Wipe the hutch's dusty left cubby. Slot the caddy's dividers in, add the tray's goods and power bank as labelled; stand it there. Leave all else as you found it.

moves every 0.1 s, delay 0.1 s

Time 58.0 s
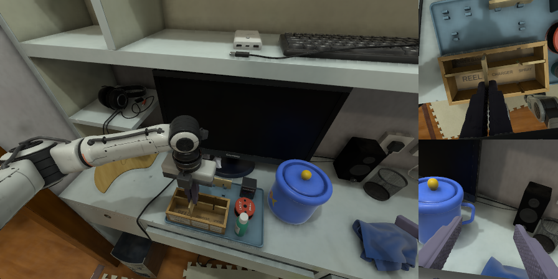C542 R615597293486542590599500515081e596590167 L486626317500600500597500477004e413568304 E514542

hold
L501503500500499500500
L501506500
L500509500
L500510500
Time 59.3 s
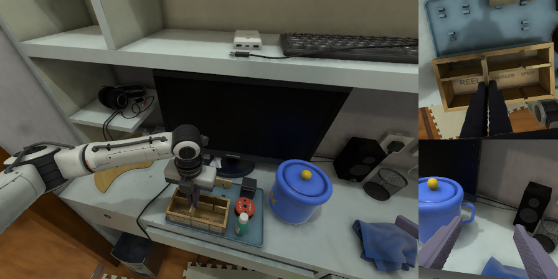C542 R615597293486542590599500515081e596590166 L486634317500600499597500477004e413571302 E514542

L500519500
L500515500
L500508500
hold
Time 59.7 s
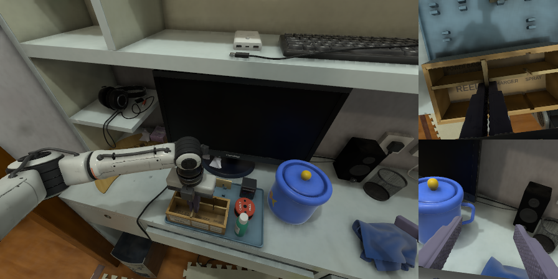C542 R615597293486542590599500515081e596590166 L486641317500600499597500477004e413574301 E514542

L500500500
hold
L500500500500500500511
hold
hold
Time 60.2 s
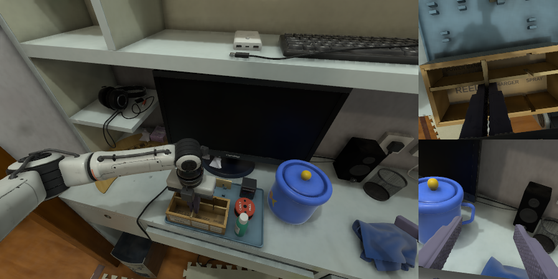C542 R615597293486542590599500515081e596590167 L486642317500600500597500477007e413574301 E514542

hold
L500499500
L500494500
L500487501
L502479504500505500500
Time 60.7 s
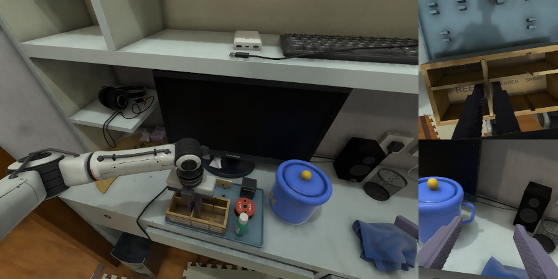C542 R615597293486542590599500515081e596590166 L486640317500600500597500477015e413573302 E514542

L506475508500511500505
L514483517500522500500
L519494525500533500507
L522500528500539500500
